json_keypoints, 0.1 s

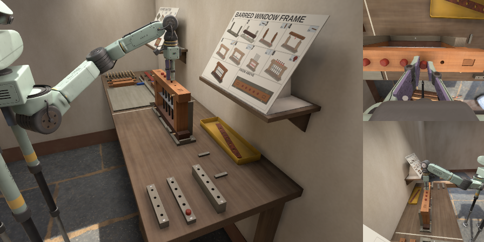R 803 141 297, 0 0 -100, 1 -100 0, 17. Base. Camera 444 -871 622, 33 81 -48, 93 -38 0
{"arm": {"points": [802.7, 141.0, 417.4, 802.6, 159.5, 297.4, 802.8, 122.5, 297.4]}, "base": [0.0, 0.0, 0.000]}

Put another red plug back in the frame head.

{"arm": {"points": [802.7, 141.1, 412.8, 802.6, 156.6, 292.8, 802.8, 125.6, 292.8]}}
